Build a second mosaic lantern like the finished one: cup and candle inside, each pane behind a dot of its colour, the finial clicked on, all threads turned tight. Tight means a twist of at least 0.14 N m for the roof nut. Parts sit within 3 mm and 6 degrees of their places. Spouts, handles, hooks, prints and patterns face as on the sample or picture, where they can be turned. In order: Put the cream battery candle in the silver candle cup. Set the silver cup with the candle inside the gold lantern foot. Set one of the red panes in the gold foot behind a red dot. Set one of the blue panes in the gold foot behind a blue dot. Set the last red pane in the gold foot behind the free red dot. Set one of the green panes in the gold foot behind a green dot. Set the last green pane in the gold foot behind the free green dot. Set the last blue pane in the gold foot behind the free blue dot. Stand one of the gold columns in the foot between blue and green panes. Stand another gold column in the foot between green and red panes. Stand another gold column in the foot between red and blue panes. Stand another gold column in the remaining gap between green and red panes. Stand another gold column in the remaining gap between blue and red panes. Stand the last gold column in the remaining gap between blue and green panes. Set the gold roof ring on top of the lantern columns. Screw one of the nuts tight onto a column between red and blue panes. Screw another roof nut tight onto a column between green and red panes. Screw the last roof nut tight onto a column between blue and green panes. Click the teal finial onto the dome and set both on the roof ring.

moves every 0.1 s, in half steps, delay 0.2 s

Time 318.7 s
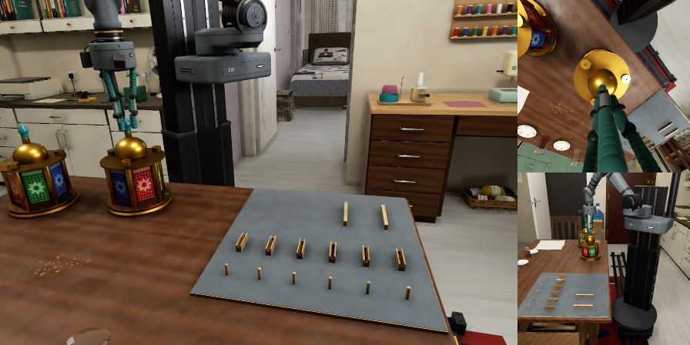C522 R411553466500600499530501595022e447439491

hold
hold
R500502500500500500520
hold
hold
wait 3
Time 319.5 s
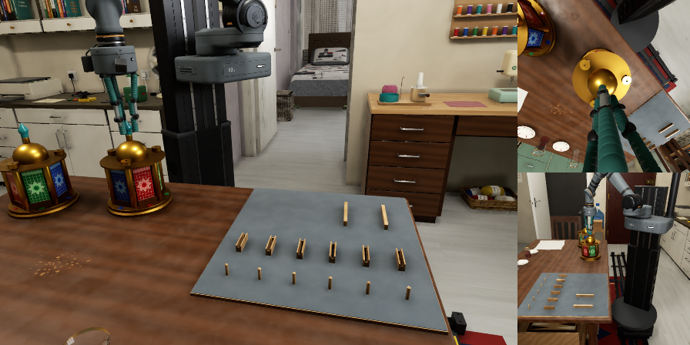C522 R411554466500600499530501595022e446439491

hold
hold
hold
hold
hold
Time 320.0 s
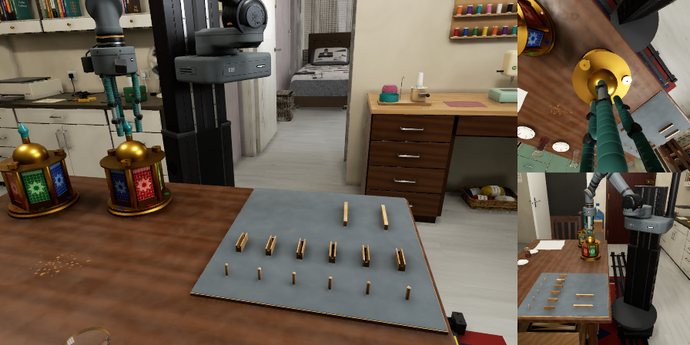C522 R411554466500600499530501595042e446439490

hold
R500474500500500500533
R500448500
R500428500
R500420500
R501424498
R500440500
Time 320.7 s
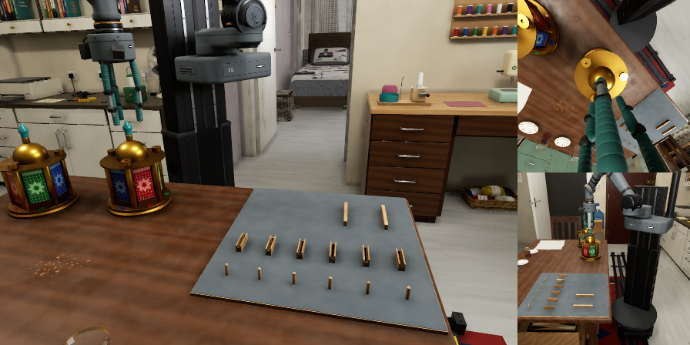C522 R411542466499600499530501595062e452432494

R500466500
hold
hold
hold
hold
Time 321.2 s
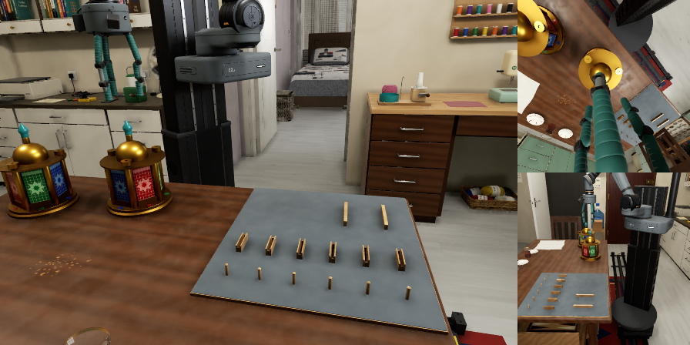C522 R411532466500600500530501595075e454429495

hold
hold
hold
hold
hold
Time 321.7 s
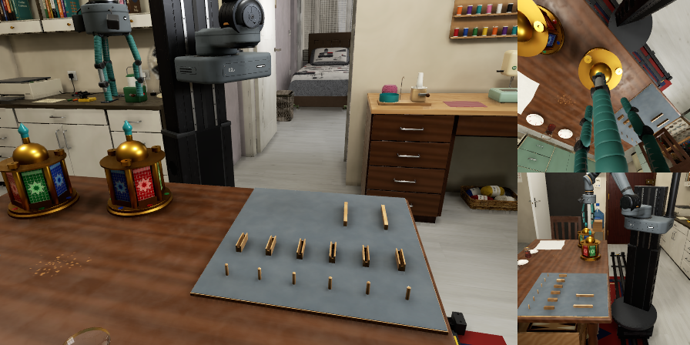C522 R411532466500600500530500595075e454429495

hold
hold
hold
